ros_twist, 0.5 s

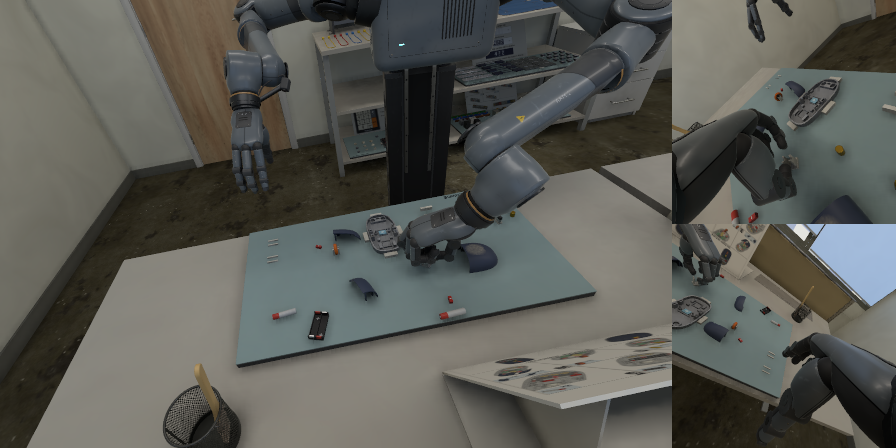R 350 -414 903, 0 0 -100, 100 0 0, 96, tips 17 -13 122, 29 106 123, 6 107 125, -18 107 121. L 547 -83 786, -3 -5 -100, 10 99 -5, 11, tips 17 -27 108, 26 -65 109, 6 -44 75, -13 -40 67. Base. Camera 992 -180 1259, -77 -11 -63, -3 99 -14

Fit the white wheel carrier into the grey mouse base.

right_twist: {linear: {x: 0.000, y: 0.000, z: 0.000}, angular: {x: 0.00, y: 0.00, z: 0.00}}
right_gripper: {position: 0.096}
right_thumb: {thumb_x: 0.000, thumb_y: 0.000, thumb_z: 0.000}
right_index: {index_x: 0.000, index_y: 0.000, index_z: 0.000}
right_middle: {middle_x: 0.000, middle_y: 0.000, middle_z: 0.000}
right_ring: {ring_x: 0.000, ring_y: 0.000, ring_z: 0.000}
left_twist: {linear: {x: 0.000, y: -0.002, z: -0.016}, angular: {x: -0.01, y: -0.01, z: 0.02}}
left_gripper: {position: 0.011}
left_thumb: {thumb_x: 0.000, thumb_y: 0.000, thumb_z: 0.000}
left_index: {index_x: 0.000, index_y: 0.000, index_z: 0.000}
left_middle: {middle_x: 0.000, middle_y: 0.000, middle_z: 0.000}
left_ring: {ring_x: 0.000, ring_y: 0.000, ring_z: 0.000}
cmd_vel: {linear: {x: 0.000, y: 0.000}, angular: {z: 0.000}}
